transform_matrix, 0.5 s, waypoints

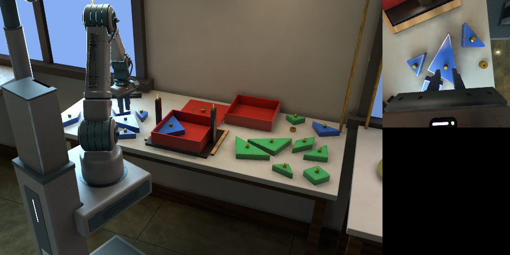R 420 283 83, 0 0 -100, -100 -7 0, 28. Base. Camera -656 -989 939, 67 55 -50, 64 -77 0
matrix: 0.066 -0.998 -0.001 0.420 -0.998 -0.066 -0.001 0.283 0.001 0.001 -1.000 0.083; gripper: 0.028
base: 0.000 0.000 0.000

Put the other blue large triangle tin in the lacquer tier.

matrix: 0.065 -0.998 0.003 0.422 -0.998 -0.065 -0.007 0.285 0.007 -0.002 -1.000 0.042
